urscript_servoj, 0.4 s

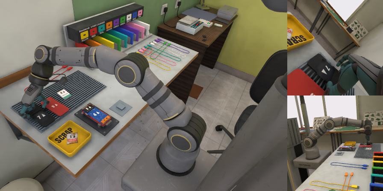R joints -4 48 15 57 27 70 -86, 557 211 24, -1 0 -100, -2 100 0, 33, tips 13 8 92, 13 71 93, 5 37 62. Torso joints 445. Base. Camera 10 416 586, 35 -65 -67, -82 -56 11
servoj([-0.0637, 0.8391, 0.2608, 1.0024, 0.4686, 1.2147, -1.4999])
rq_move(151)
set_thumb([0.013, 0.008, 0.092])
set_index([0.013, 0.071, 0.093])
set_middle([0.005, 0.037, 0.062])
set_torso([0.445])
set_base([0.000, 0.000, 0.0000])

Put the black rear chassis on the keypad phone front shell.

servoj([-0.0614, 0.8525, 0.2641, 1.0069, 0.4664, 1.2078, -1.5206])
rq_move(150)
set_base([0.000, 0.000, -0.0001])
